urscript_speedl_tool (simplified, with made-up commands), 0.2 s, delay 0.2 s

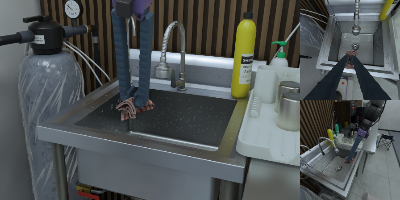R -42 329 868, -1 94 33, 92 14 -37, 7. Camera 658, 0 36 93, 100 0 0

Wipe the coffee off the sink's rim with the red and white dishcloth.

speedl(in_tool([-0.056, 0.226, -0.059, -0.11, 0.01, 0.10]), a=5)
rq_move(249)
